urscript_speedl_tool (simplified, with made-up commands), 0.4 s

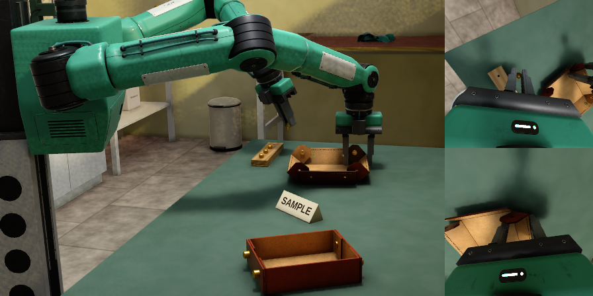R 318 482 1624, -1 100 0, 99 1 -17, 46. L 165 415 1798, 38 92 9, 54 -15 -83, 11. Base. Camera 503, -1 26 97, 100 4 0

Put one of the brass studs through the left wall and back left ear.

right: speedl(in_tool([0.000, -0.013, -0.016, -0.01, 0.00, 0.00]), a=5)
right: rq_move(230)
left: speedl(in_tool([0.042, 0.138, 0.040, -0.06, -0.98, -0.80]), a=5)
left: rq_move(254)
set_base([0.000, 0.000, 0.000])
